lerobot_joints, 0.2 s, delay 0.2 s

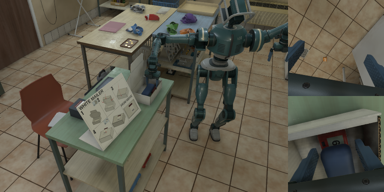R joints 73 92 -80 85 91 -84 15, 354 -594 911, -1 -1 -100, 36 93 -1, 68. L joints -13 127 36 116 -49 90 -138, 343 279 1144, 0 0 -100, 0 100 0, 110. Torso joints 377. Base. Camera 1878 -580 1964, -79 -4 -61, -5 100 0
{"right_j1.pos": 73.0, "right_j2.pos": 91.6, "right_j3.pos": -79.7, "right_j4.pos": 85.2, "right_j5.pos": 90.5, "right_j6.pos": -83.8, "right_j7.pos": 14.7, "right_grip.pos": 61, "left_j1.pos": -13.0, "left_j2.pos": 127.2, "left_j3.pos": 36.4, "left_j4.pos": 115.7, "left_j5.pos": -49.3, "left_j6.pos": 89.8, "left_j7.pos": -138.0, "left_grip.pos": 100, "t1.pos": 377.5, "forward.pos": 0.0, "left.pos": 0.0, "turn_left.pos": 0.0}

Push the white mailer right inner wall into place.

{"right_j1.pos": 73.7, "right_j2.pos": 97.5, "right_j3.pos": -81.4, "right_j4.pos": 94.1, "right_j5.pos": 91.4, "right_j6.pos": -82.9, "right_j7.pos": 17.6, "right_grip.pos": 61, "left_j1.pos": -12.9, "left_j2.pos": 127.2, "left_j3.pos": 36.4, "left_j4.pos": 115.7, "left_j5.pos": -49.2, "left_j6.pos": 89.9, "left_j7.pos": -138.0, "left_grip.pos": 100, "t1.pos": 376.6, "forward.pos": 0.0, "left.pos": 0.0, "turn_left.pos": 0.0}
